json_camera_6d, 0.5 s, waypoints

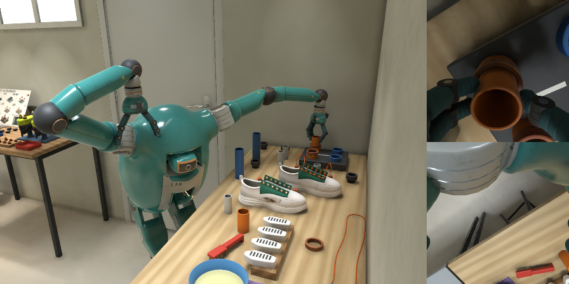R -266 -18 1206, 3 95 32, 82 -21 54, 126, tips 0 -75 146, 12 74 147, -12 74 147. L 559 -19 1850, 0 95 32, 58 26 -77, 36, tips 0 27 145, 12 -25 147, -12 -27 146. Base. Camera 710, -3 -95 -32
{"right": {"position": [-0.266, -0.018, 1.206], "rotation": [-0.574, -0.246, 0.781, 0.818, -0.211, 0.535], "gripper": 0.126, "thumb": [0.000, -0.075, 0.146], "index": [0.012, 0.074, 0.147], "middle": [-0.012, 0.074, 0.147]}, "left": {"position": [0.559, -0.019, 1.850], "rotation": [0.814, -0.189, 0.550, 0.581, 0.258, -0.772], "gripper": 0.036, "thumb": [0.000, 0.027, 0.145], "index": [0.012, -0.025, 0.147], "middle": [-0.012, -0.027, 0.146]}, "base": [0.000, 0.000, 0.000]}

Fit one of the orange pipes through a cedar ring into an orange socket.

{"right": {"position": [-0.266, -0.018, 1.206], "rotation": [-0.574, -0.246, 0.781, 0.818, -0.211, 0.535], "gripper": 0.126, "thumb": [0.000, -0.075, 0.146], "index": [0.012, 0.074, 0.147], "middle": [-0.012, 0.074, 0.147]}, "left": {"position": [0.559, -0.030, 1.846], "rotation": [0.817, -0.188, 0.546, 0.577, 0.258, -0.775], "gripper": 0.057, "thumb": [0.000, 0.042, 0.145], "index": [0.012, -0.040, 0.147], "middle": [-0.012, -0.041, 0.147]}, "base": [0.000, 0.000, 0.000]}
